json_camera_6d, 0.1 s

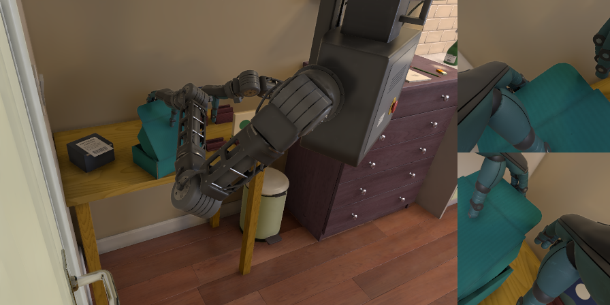R -106 -157 1335, -44 68 58, -85 -53 -2, 96, tips 15 -12 123, 21 105 124, 4 106 125, -12 107 122. L -234 -144 1263, -38 55 74, 59 76 -26, 95, tips 15 8 124, 21 -101 125, 4 -102 125, -13 -103 122. Base. Camera 752, 7 -84 -53
{"right": {"position": [-0.106, -0.157, 1.335], "rotation": [-0.298, 0.500, -0.813, -0.846, -0.533, -0.017], "gripper": 0.096, "thumb": [0.015, -0.012, 0.123], "index": [0.021, 0.105, 0.124], "middle": [0.004, 0.106, 0.125], "ring": [-0.012, 0.107, 0.122]}, "left": {"position": [-0.234, -0.144, 1.263], "rotation": [0.711, -0.338, 0.616, 0.590, 0.764, -0.262], "gripper": 0.095, "thumb": [0.015, 0.008, 0.124], "index": [0.021, -0.101, 0.125], "middle": [0.004, -0.102, 0.125], "ring": [-0.013, -0.103, 0.122]}, "base": [0.000, 0.000, 0.000]}

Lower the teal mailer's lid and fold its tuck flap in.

{"right": {"position": [-0.091, -0.148, 1.319], "rotation": [-0.447, 0.464, -0.765, -0.787, -0.610, 0.090], "gripper": 0.096, "thumb": [0.015, -0.012, 0.123], "index": [0.021, 0.105, 0.124], "middle": [0.004, 0.106, 0.125], "ring": [-0.012, 0.106, 0.122]}, "left": {"position": [-0.233, -0.142, 1.263], "rotation": [0.715, -0.335, 0.613, 0.587, 0.764, -0.268], "gripper": 0.093, "thumb": [0.015, 0.008, 0.124], "index": [0.021, -0.098, 0.126], "middle": [0.004, -0.102, 0.125], "ring": [-0.013, -0.103, 0.121]}, "base": [0.000, 0.000, 0.000]}
